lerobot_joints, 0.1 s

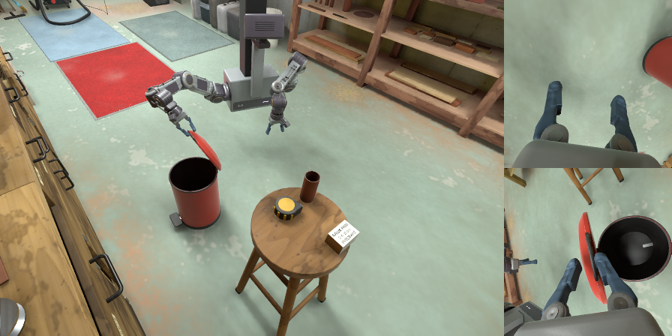R joints 155 41 -25 50 -78 -71 -154, 423 -428 600, 44 46 -77, 25 -89 -39, 20. L joints 147 -3 50 93 42 -54 9, 368 22 462, 0 0 -100, 0 -100 0, 72. Torso joints 108. Base. Camera 1425 -489 1381, -65 24 -72, 31 95 3
{"right_j1.pos": 154.6, "right_j2.pos": 41.2, "right_j3.pos": -24.8, "right_j4.pos": 50.3, "right_j5.pos": -78.0, "right_j6.pos": -70.8, "right_j7.pos": -154.2, "right_grip.pos": 28, "left_j1.pos": 146.8, "left_j2.pos": -2.9, "left_j3.pos": 49.7, "left_j4.pos": 93.4, "left_j5.pos": 42.0, "left_j6.pos": -54.2, "left_j7.pos": 9.3, "left_grip.pos": 100, "t1.pos": 107.8, "forward.pos": 0.0, "left.pos": 0.0, "turn_left.pos": 0.0}

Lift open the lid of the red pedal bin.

{"right_j1.pos": 157.4, "right_j2.pos": 31.7, "right_j3.pos": -23.9, "right_j4.pos": 56.7, "right_j5.pos": -77.0, "right_j6.pos": -77.0, "right_j7.pos": -153.1, "right_grip.pos": 28, "left_j1.pos": 146.7, "left_j2.pos": -2.8, "left_j3.pos": 49.7, "left_j4.pos": 93.6, "left_j5.pos": 42.0, "left_j6.pos": -54.0, "left_j7.pos": 9.3, "left_grip.pos": 100, "t1.pos": 108.6, "forward.pos": 0.1, "left.pos": 0.1, "turn_left.pos": 0.0}
